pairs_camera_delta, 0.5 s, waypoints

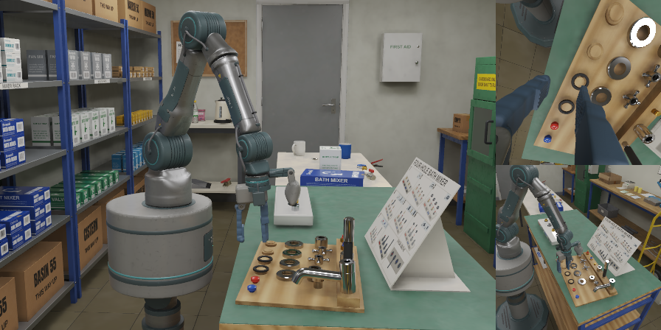R 38 196 1448, 9 98 18, 100 -9 0, 48. Base. Camera 528, 0 -98 -17

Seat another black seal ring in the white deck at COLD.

position x=+0 y=+2 z=-4 rotation rx=-0.6 ry=-0.1 rz=+0.0 | base forward=+0 left=+0 turn_left=+0.0
